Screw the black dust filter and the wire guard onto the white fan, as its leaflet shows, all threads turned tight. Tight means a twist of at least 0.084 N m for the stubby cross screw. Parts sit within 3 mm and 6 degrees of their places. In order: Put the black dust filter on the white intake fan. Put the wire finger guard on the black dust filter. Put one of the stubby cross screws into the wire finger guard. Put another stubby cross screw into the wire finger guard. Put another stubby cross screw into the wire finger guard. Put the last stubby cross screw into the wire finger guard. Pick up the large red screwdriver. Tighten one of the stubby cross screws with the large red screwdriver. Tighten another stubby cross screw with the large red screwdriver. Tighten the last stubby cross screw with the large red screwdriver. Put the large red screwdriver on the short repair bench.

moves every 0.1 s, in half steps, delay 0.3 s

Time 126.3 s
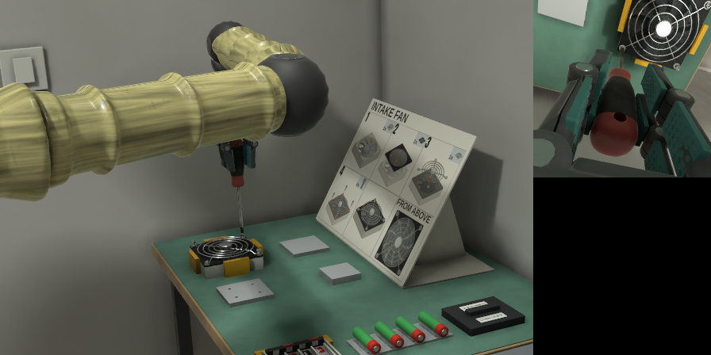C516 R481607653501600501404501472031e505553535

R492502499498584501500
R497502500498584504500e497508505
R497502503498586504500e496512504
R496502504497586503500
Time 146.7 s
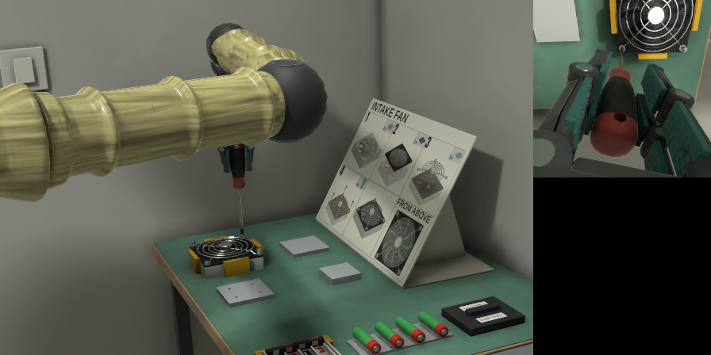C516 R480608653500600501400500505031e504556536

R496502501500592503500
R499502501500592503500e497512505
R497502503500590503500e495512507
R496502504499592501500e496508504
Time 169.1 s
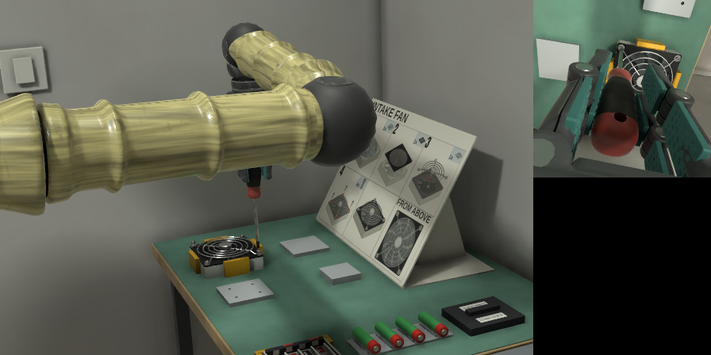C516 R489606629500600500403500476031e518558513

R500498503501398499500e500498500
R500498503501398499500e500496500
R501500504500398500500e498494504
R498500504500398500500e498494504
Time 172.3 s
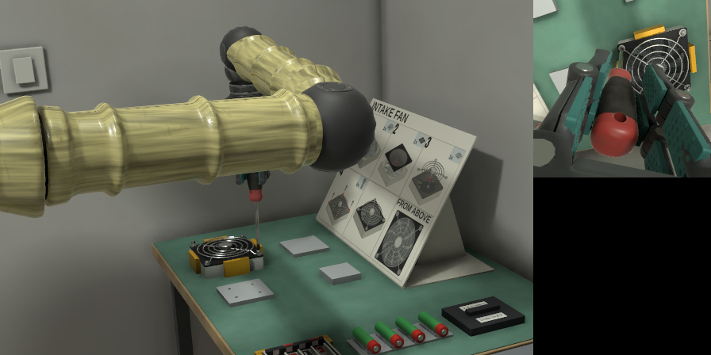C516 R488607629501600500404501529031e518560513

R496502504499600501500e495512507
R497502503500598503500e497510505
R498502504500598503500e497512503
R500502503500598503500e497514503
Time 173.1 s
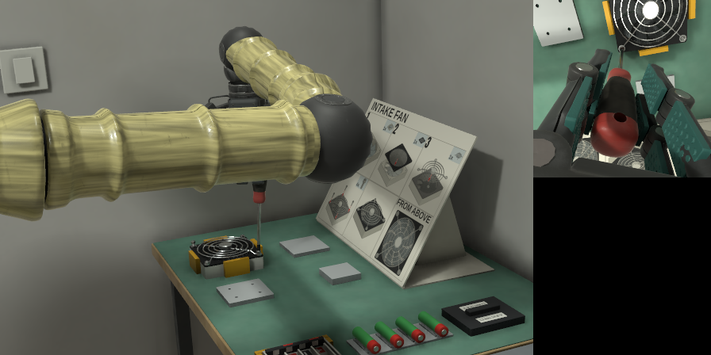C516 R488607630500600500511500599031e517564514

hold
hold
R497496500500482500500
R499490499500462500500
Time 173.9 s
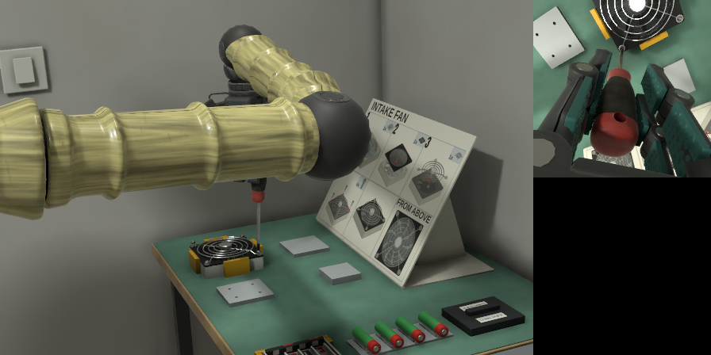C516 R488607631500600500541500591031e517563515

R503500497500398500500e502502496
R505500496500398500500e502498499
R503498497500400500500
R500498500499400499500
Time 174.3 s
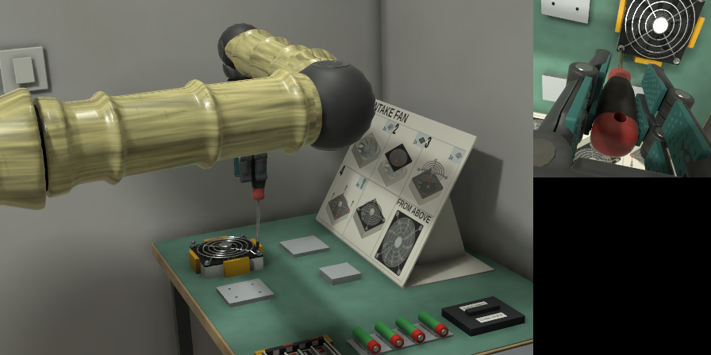C516 R487606629500600501463500593031e518553513

R504494499501400499500
R503500497501398499500
R506498500500398500500
R506498500500400500500
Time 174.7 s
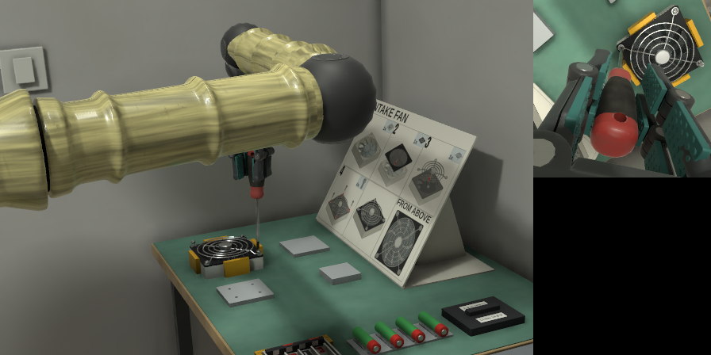C516 R488606629500600500410500543031e518551513

R503500503500400500500
R501500501501400499500
R501498502502400499500
R500498500502400499500
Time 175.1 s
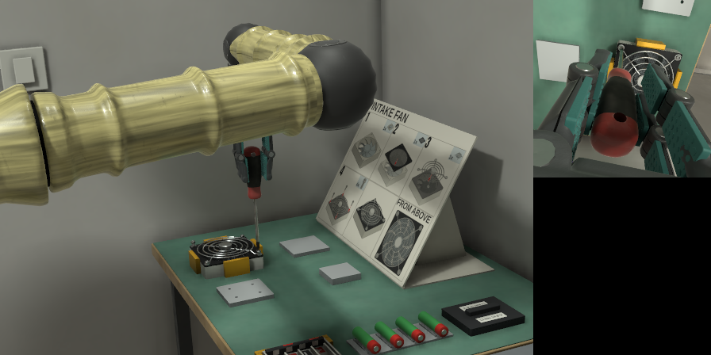C516 R489606629500600500405500469031e518546512

R501500504500400500500
R502500506500398500500
R501498507500398500500
R497498503501398499500
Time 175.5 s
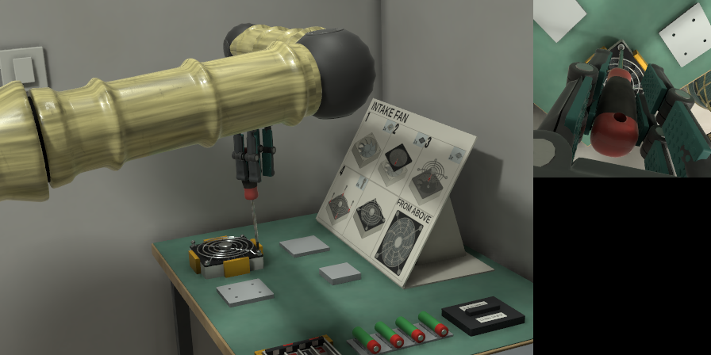C516 R490606629500600500452500412031e518542513

R496498501501400499500
R498498504500398500500e504594504
R498498504500398500500e504598504
R501508501500396500500e500554503
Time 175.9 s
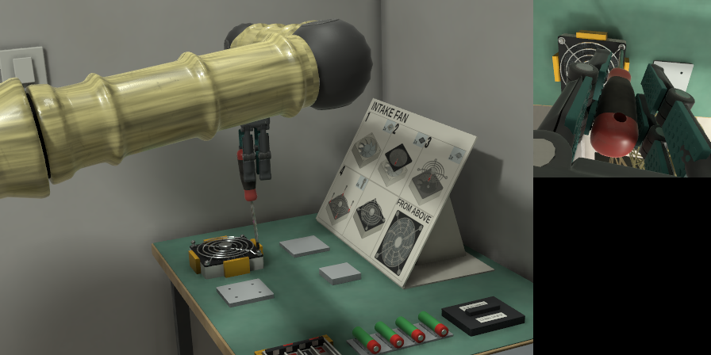C516 R490606630500600500525500403031e517540514

R497500500502424499500e501504504
R491502502499460498500
R499506501500484500500
R500510500500498500500
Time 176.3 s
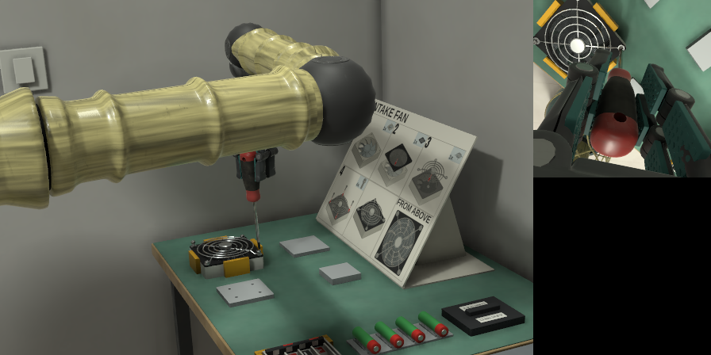C516 R490606631499600500583501445031e518551514

R500510497500534500500
R500504497500574500500
R503504500499598501500
R503504497499602501500
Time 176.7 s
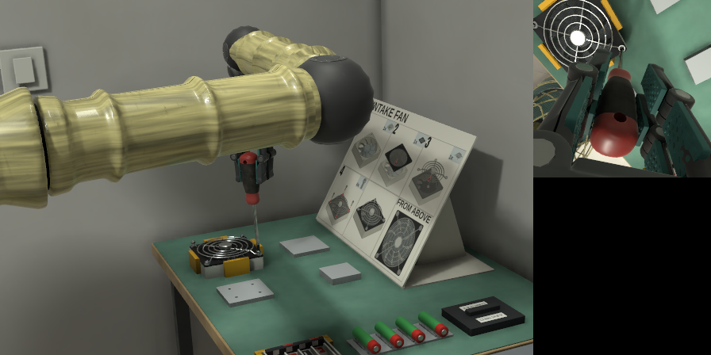C516 R489607631500600500588500452031e518551514

R503504497499602501500e504534496
R500504494500604500500e503544495
R500504494500602500500e502524496
R500502494500604500500
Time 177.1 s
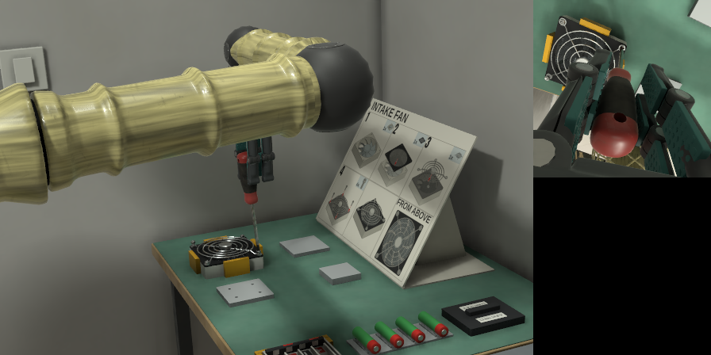C516 R490607631500600500536500407031e518547514

R500502497497604500500e500500500
R499502498497602500500e498506504
R497502497497602500500e500506497
R499502496498602501500e500504500
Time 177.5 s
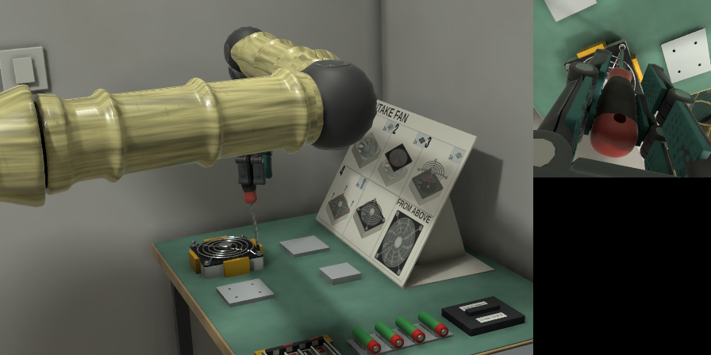C516 R490607630500600501461501408031e518553513

R497502497498602501500e500504500
R496502496499602501500e500506500
R495502497499602501500e500502500
R497502500497602503500e498502504
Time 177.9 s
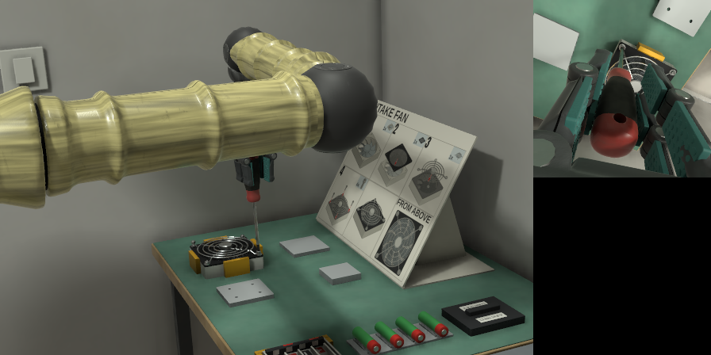C516 R489607629500600501408500460031e519554512

R496502501497602503500e497502508
R497502503497602503500e497508505
R494502502499600501500
R494502502499602501500e499504501
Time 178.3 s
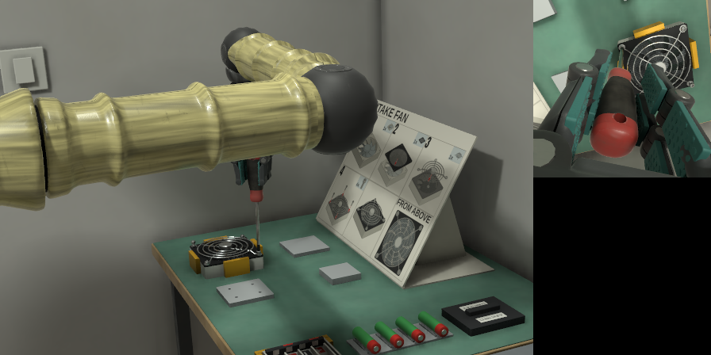C516 R489608629500600501403500525031e519554512

R497502503500602503500e498508504
R497502503500602503500e498508504
R498502504500602503500e499508501
R498502507499602501500e497512503
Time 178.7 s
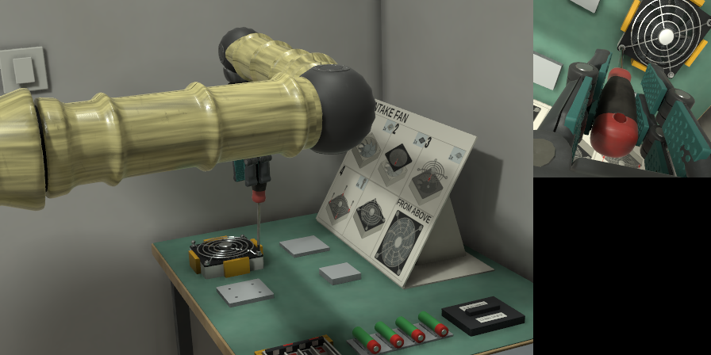C516 R488608629501600501448500585031e518554513

R501502504500602503500
R499502501501576501500e500508500
R500502500501534501500
hold
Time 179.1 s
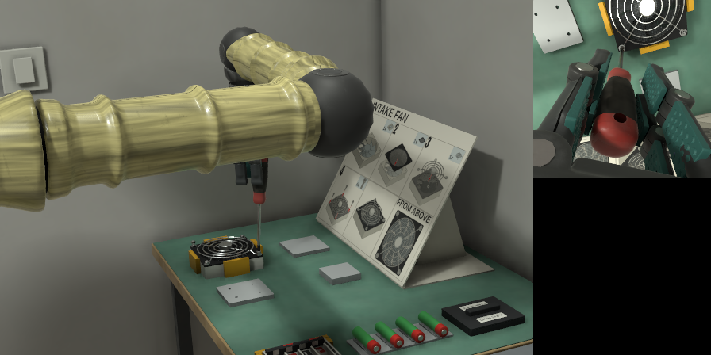C516 R488608630500600500521500598031e518556514

R496502501500500500500
R496502501
hold
R501498501500488503500
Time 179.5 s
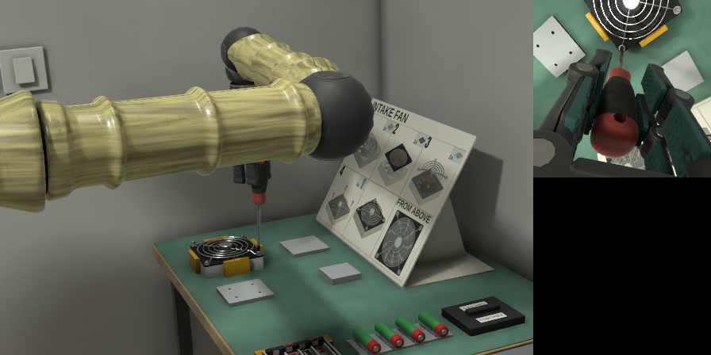C516 R488608630500600500553500585031e518556514

R500492497501472501500
R499488499500448500500e502494496
R499490499500420500500e500498500
R500496497500404500500e502496496
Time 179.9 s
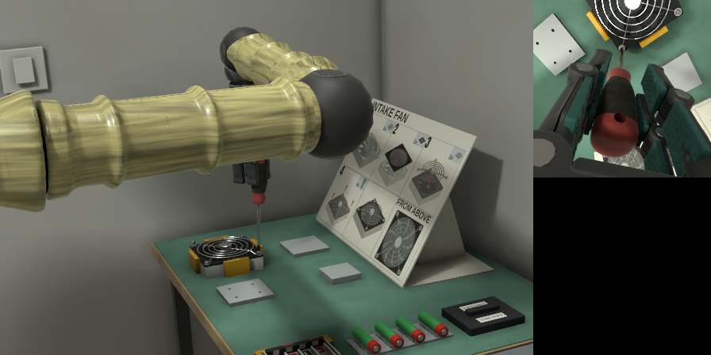C516 R488608630500600500548500588031e518556514

R500500494501400499500e503496495
R500498494501400499500e501496499
R500498500499400498500e500494500
R501498502499400498500e500492500
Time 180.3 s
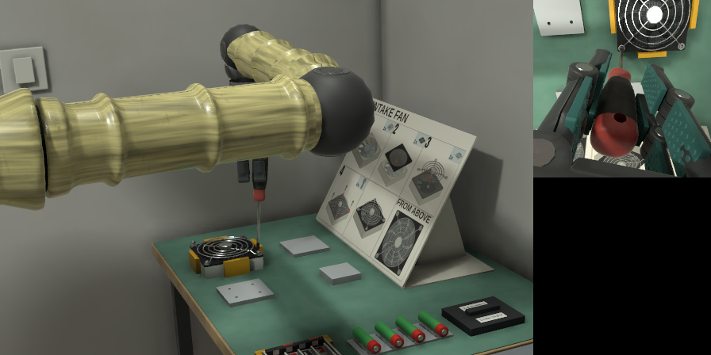C516 R488606630500600500498500600031e518555514

R503500497500400500500e502498496
R503498497500398500500e502498496
R504500499500398500500e500500500
R504500502500400500500e500500500
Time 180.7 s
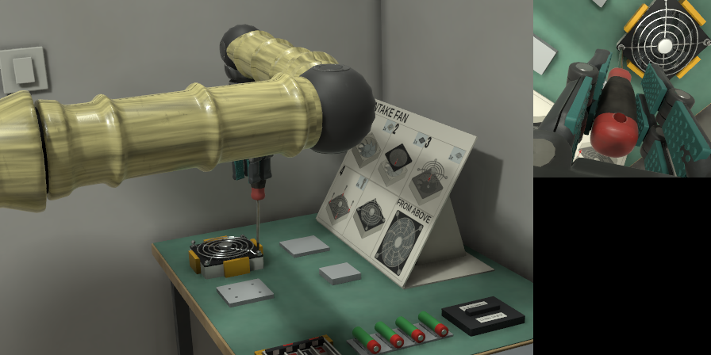C516 R488606629500600500424500565031e518554513

R503498500501400499500e501492499
R501500499501398499500e502496496
R501498499501398499500e500498503
R503498503500400500500e498498504
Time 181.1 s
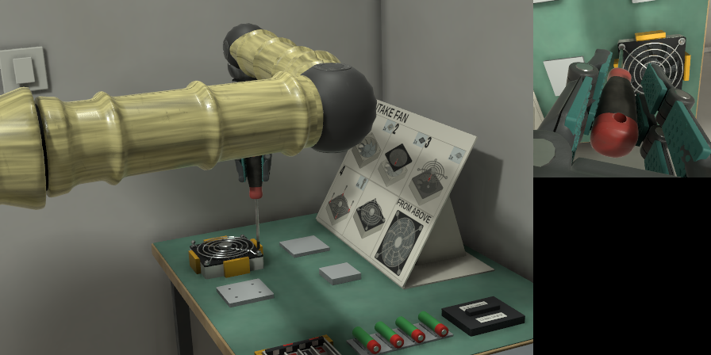C516 R489606629499600500400499496031e518554513

R500504503500398500500e498502504
R501496504501398499500e500492500
R499502501501400499500e500498500
R501498504500398500500e498496504
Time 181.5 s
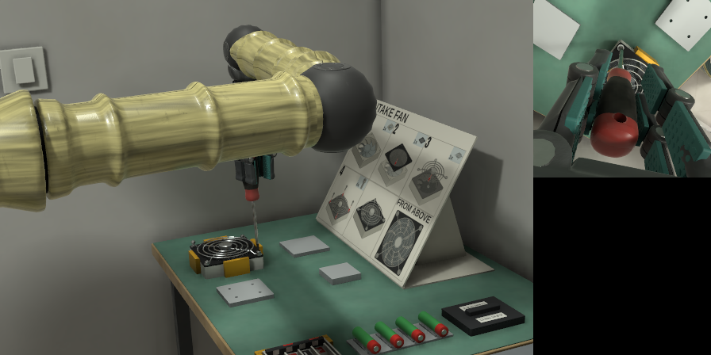C516 R490606629500600500431500428031e518554513

R500496506500398500500e497496508
R497500503501400499500e498502504
R497498503501400499500e500496500
R498498504500400500500e498494504
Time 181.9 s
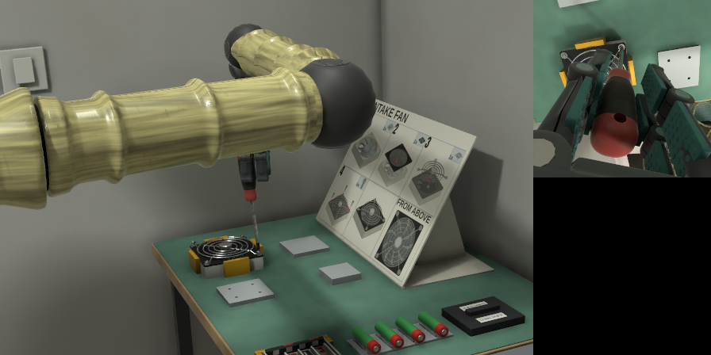C516 R490606630500600500500500400031e518552513

R497500503500398500500
R499496501500414500500
R497500500500446500500
R497506500500474500500
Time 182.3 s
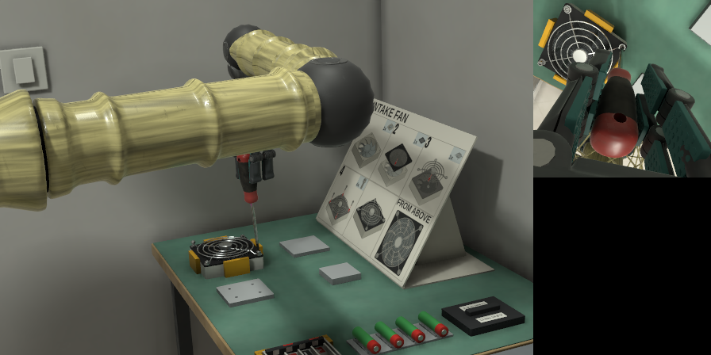C516 R489606631500600500568500427031e518552514

R499510501
R500510500500518500500
R501504499500558500500
R501504499500588500500
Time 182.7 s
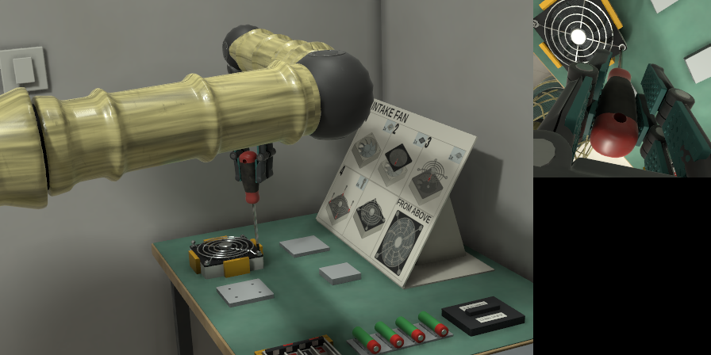C516 R489607631500600500589500455031e518550514

R500504497500602500500
R500504497500602500500
R503504497499602501500
R501504499499602501500
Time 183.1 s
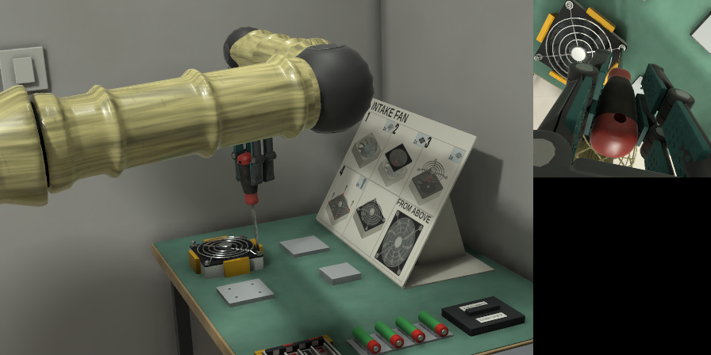C516 R489608631500600500559500419031e518547514

R500504494500602500500
R497502497499602499500
R499502499497602500500
R499502498497600500500e507588499
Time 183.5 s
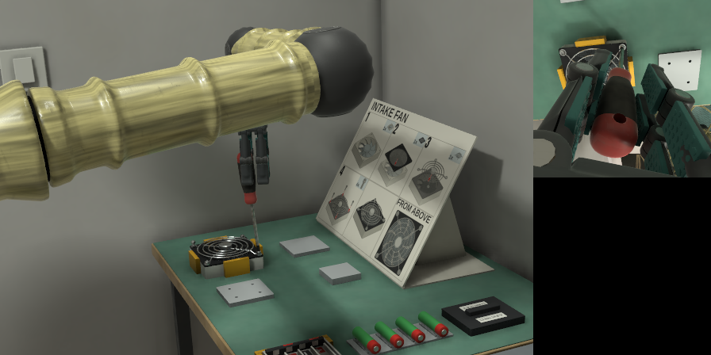C516 R490608630499600501487500401031e518542513

R499502496498600501500
R500506494499610501500
R499502496498608501500
R496502498497602500500
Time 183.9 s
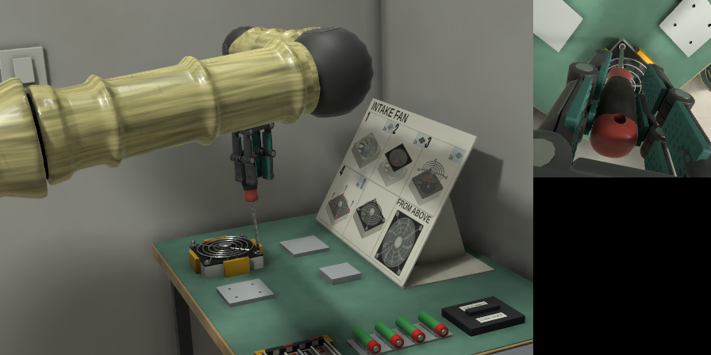C516 R489608630500600501425501434031e518542513

R496502498497602500500
R496502498499602501500
R494502500499602501500
R497502503497602503500
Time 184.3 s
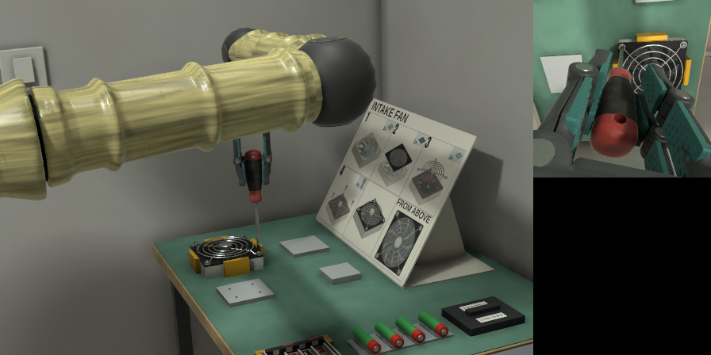C516 R489608629500600501400500509031e519545512

R497502503497602503500
R494502502499602501500
R497502503499602501500
R495502504498602501500e506588500
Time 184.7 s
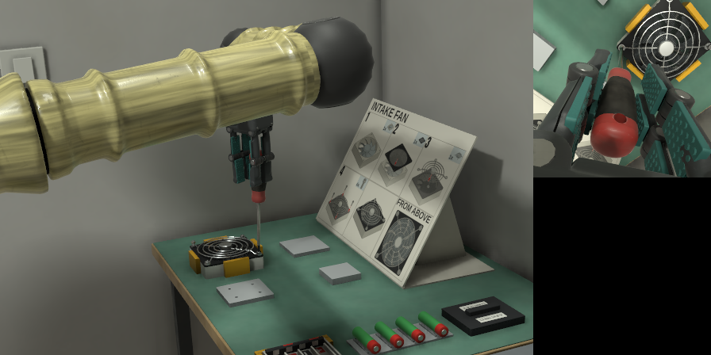C516 R488608629500600501434500575031e518539513

R498502504499602501500
R507506502500606503500
R505502503500590503500
R498500501499550498500
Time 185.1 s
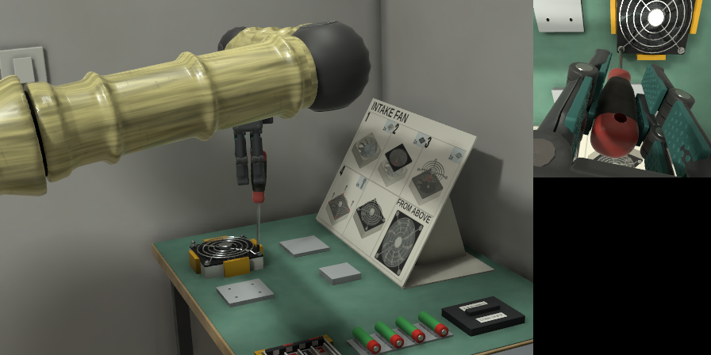C516 R487607630500600500493500600031e517541514

R497500503
R499500499500502500500
hold
hold
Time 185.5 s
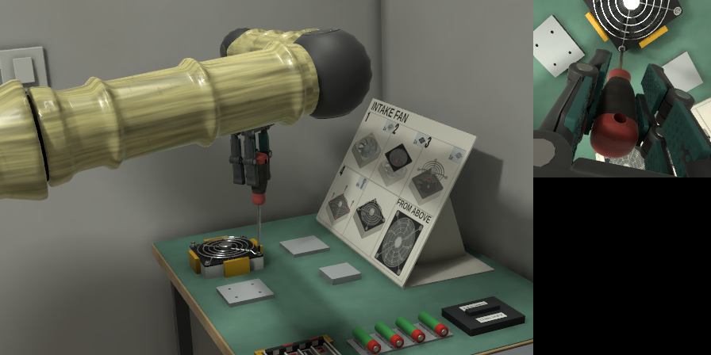C516 R488608630500600500552500585031e517543514

hold
hold
R501494501499484501500
R499490499500462500500e500498500
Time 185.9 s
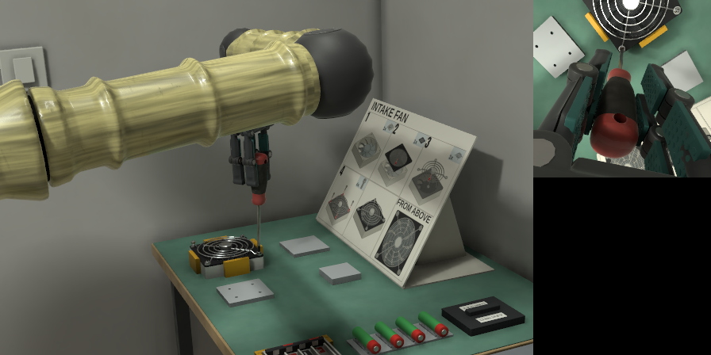C516 R488608630500600501553499585031e518543514

R499490499500436500500e500498500
R500496497500412500500e501506499
R500498497500400500500e501508499
R499500496501400499500e501504499
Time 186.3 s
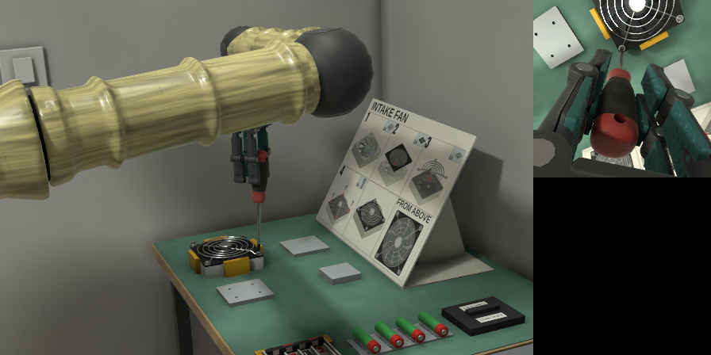C516 R488607630500600500535500594031e518542514

R497500497500400497500e502506496
R501498499499398499500
R505500496500400500500e502504499
R503498497500400500500e503510495
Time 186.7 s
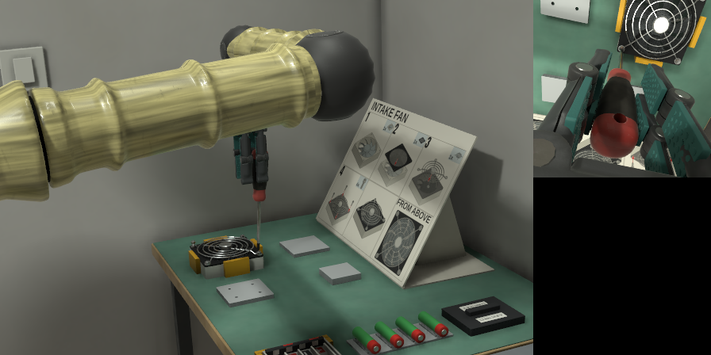C516 R488607629500600500464500593031e518543513

R503500497500400500500
R504498502500400500500e500504500
R501498499501400499500e501508499
R501500499501398499500e501508499
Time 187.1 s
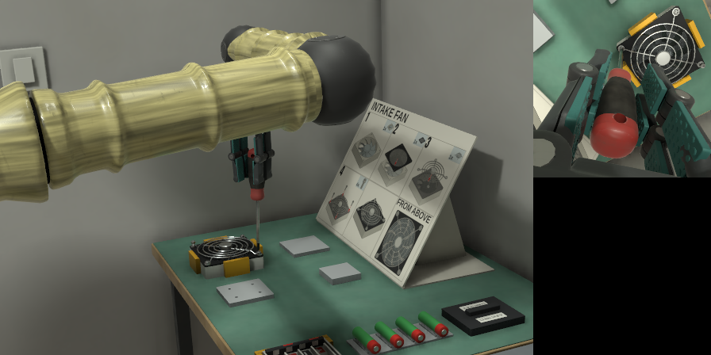C516 R488607629500600500410500543031e518545513

R503498500501398499500
R505500503500398500500e498500504
R504500504500400500500e498506504
R501498504500400500500e498508504
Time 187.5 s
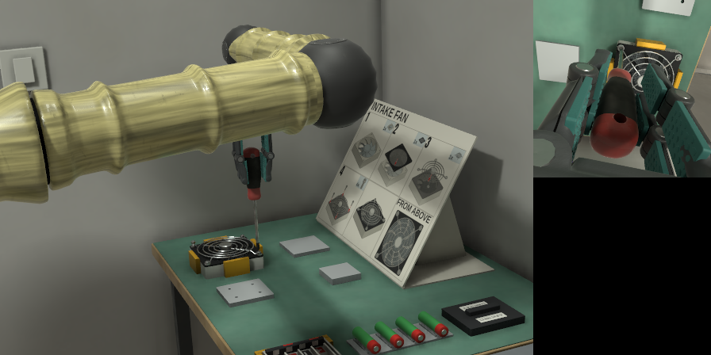C516 R489607629500600500405500469031e518546512

R500498503501398499500e500504500
R500500503502400499500e500504500
R499500501501400499500e500506503
R498500504500400500500
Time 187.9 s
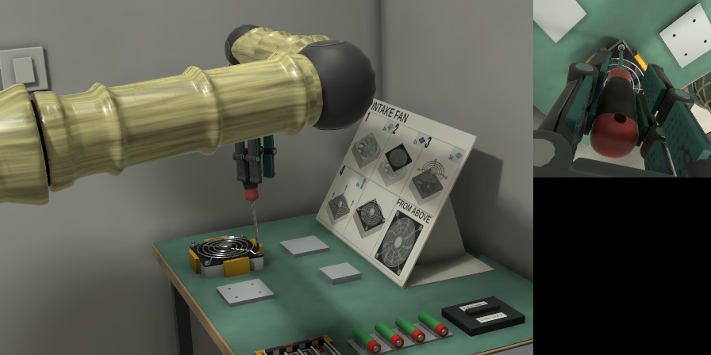C516 R490607630500600500452500412031e518546513

R498500504500398500500e497502508
R498498504500398500500e498510504
R498498504500398500500
R496496501501404499500e500498500
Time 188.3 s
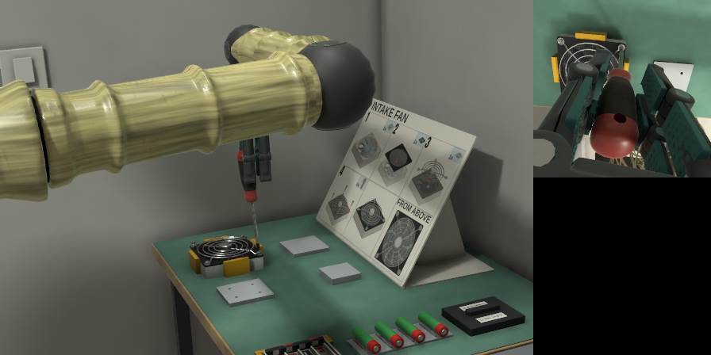C516 R490607630500600500524500403031e518546513

R494502500501426499500
R497504500500458500500
R500504503499484501500
R497510500500498500500
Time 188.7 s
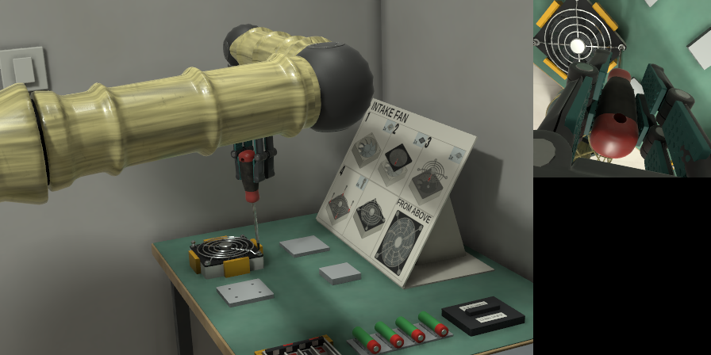C516 R489607631500600501583500444031e518547514

R500508500500534500500e502510496
R501504499500576500500e502508496
R504504499499598501500e500502500
R503504497499604501500e502500496
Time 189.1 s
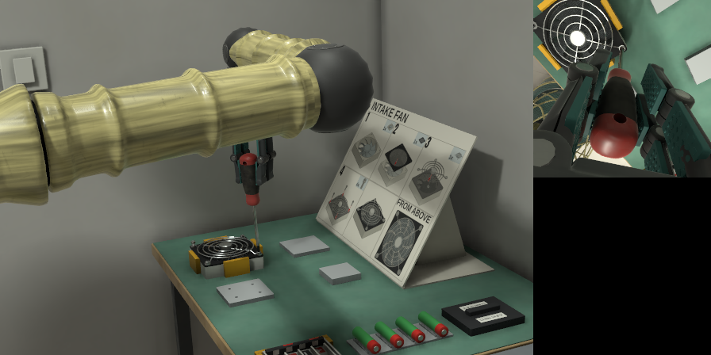C516 R489608631500600500587500451031e518547514

R500504494500606500500e501500499
R500502494500606500500e501498499
R502502496499606501500e502500496
R499502496499606501500e500496500
